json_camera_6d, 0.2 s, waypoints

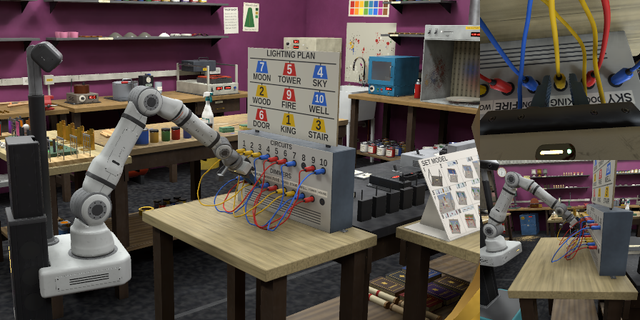R 52 88 2457, 54 60 59, -63 -17 76, 28. Base. Camera 1587, 0 -98 -22
{"arm": {"position": [0.052, 0.088, 2.457], "rotation": [-0.556, 0.782, -0.282, -0.628, -0.174, 0.759], "gripper": 0.028}, "base": [0.000, 0.000, 0.000]}

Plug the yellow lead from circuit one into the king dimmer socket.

{"arm": {"position": [0.047, 0.082, 2.451], "rotation": [-0.559, 0.779, -0.284, -0.629, -0.175, 0.758], "gripper": 0.028}, "base": [0.000, 0.000, 0.000]}
